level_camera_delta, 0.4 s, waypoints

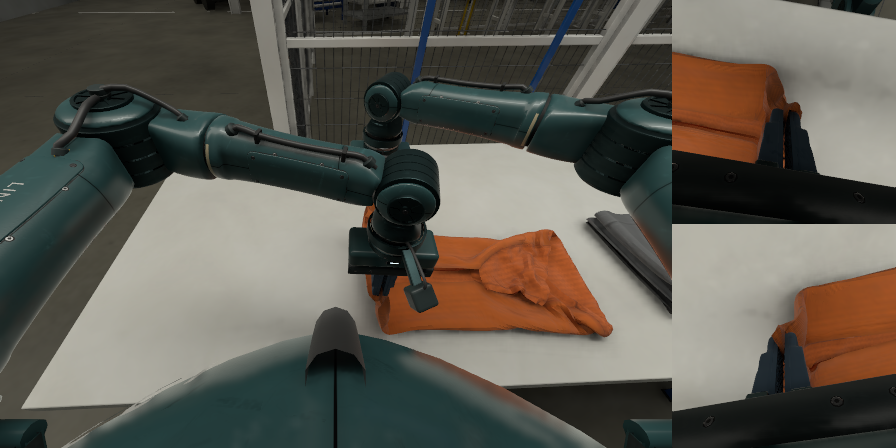R 81 381 426, -1 100 1, 100 1 -4, 4. L 73 381 206, 0 100 0, -100 0 5, 4. Base. Head 0 48. Camera 1340, 0 74 67, 100 0 0

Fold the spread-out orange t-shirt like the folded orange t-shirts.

R501500500499500500498 L501500500499500500502 B499475499 E500500
